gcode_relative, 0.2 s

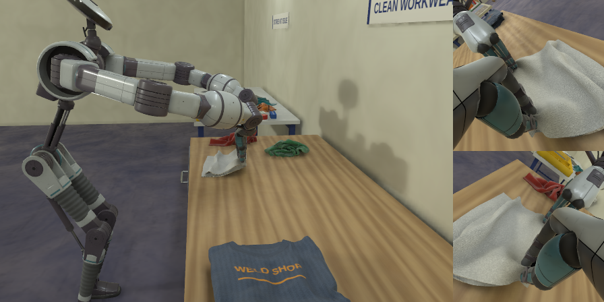R 771 -158 877, -1 3 -100, -1 100 3, 3, tips 18 39 154, 26 61 154, 6 64 154. L 793 4 877, -1 -3 -100, 19 98 -3, 0, tips 20 -41 154, 28 -62 155, 6 -62 153. Base. Camera 587 -1849 1417, 7 96 -29, 100 -7 0

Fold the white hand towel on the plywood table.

T1 G91 G1 X-8.8 Y0.0 Z16.6 A0.0 B0.0 C0.0 S0.0
T2 G91 G1 X-7.5 Y0.3 Z16.7
